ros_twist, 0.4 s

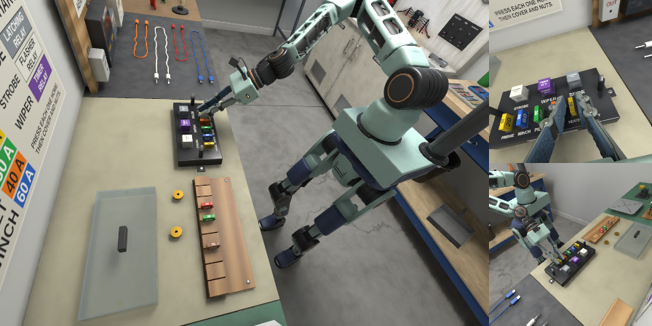R 507 -277 941, 75 -12 -65, -16 -99 0, 22. Base. Camera 722 289 1445, -40 -50 -77, -90 38 21

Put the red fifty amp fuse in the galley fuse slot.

twist: {linear: {x: 0.001, y: 0.106, z: 0.107}, angular: {x: 0.00, y: 0.01, z: 0.00}}
gripper: {position: 0.022}
cmd_vel: {linear: {x: 0.000, y: 0.000}, angular: {z: 0.000}}
